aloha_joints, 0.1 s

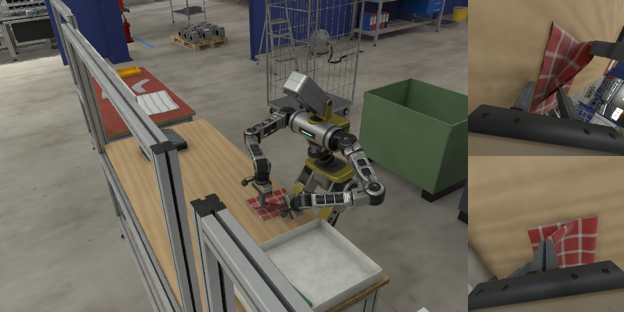R joints 88 -8 -88 58 -93 91 72, 478 93 877, 0 0 -100, -11 -99 0, 3. L joints 60 64 -73 106 -63 61 -159, 395 161 837, -7 -71 -70, -8 -69 72, 44. Torso joints 337. Base. Camera 1315 1222 1977, -45 -73 -51, -83 55 -6
[1.045, 1.114, -1.280, 1.843, -1.099, 1.060, -2.782, 0.40, 1.541, -0.137, -1.541, 1.017, -1.617, 1.584, 1.259, 0.02, 0.337, 0.000, 0.000, 0.000]

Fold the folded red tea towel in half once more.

[1.045, 1.111, -1.281, 1.845, -1.102, 1.058, -2.777, 0.40, 1.540, -0.137, -1.542, 1.016, -1.617, 1.584, 1.258, 0.04, 0.337, 0.000, 0.000, 0.000]
